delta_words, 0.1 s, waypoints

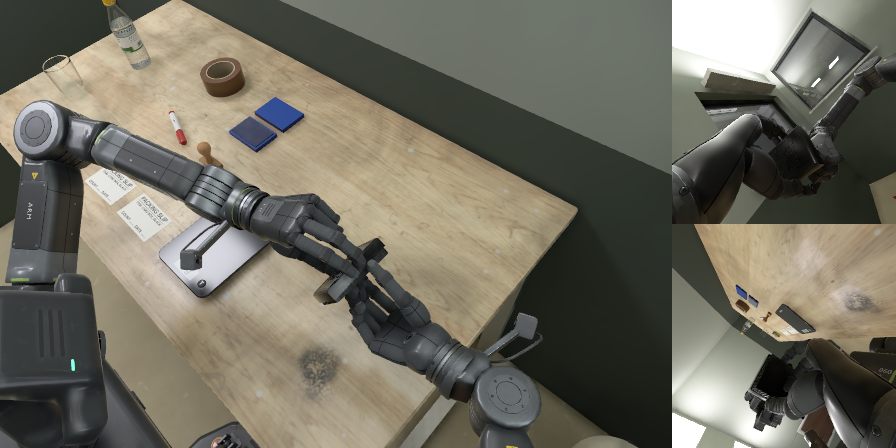R -20 532 298, -60 -54 59, -39 84 38, 37, tips 18 14 126, 22 88 125, 5 43 114, -11 45 114, -20 38 94. L -49 520 304, 76 53 -37, -40 84 37, 62, tips 15 -8 124, 24 -85 125, 6 -85 125, -10 -43 56, -22 -42 51. Camera 799, -9 81 58, 99 11 0

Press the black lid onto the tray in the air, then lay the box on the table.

R right 0 ccw 1 close 15t499505499i500496500m500500500r500500501l500501500 L right 6 down 5 near 6 tipaway 0 close 15t501469495i499516499m500514498r500500500l501501501
